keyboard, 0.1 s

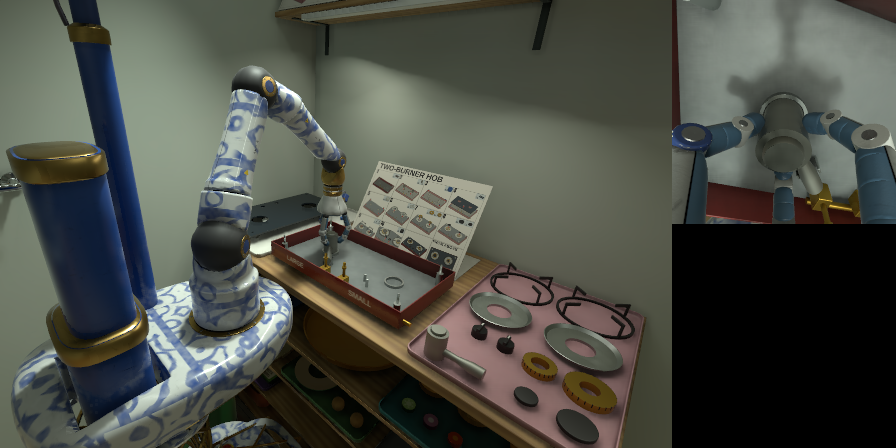R 3 461 984, 0 100 -2, 53 -2 -85, 38, tips 0 -28 146, 23 13 146, -23 13 146. Base. Camera 527, 2 38 92, 100 -4 0

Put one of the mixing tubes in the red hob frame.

> f1 x15
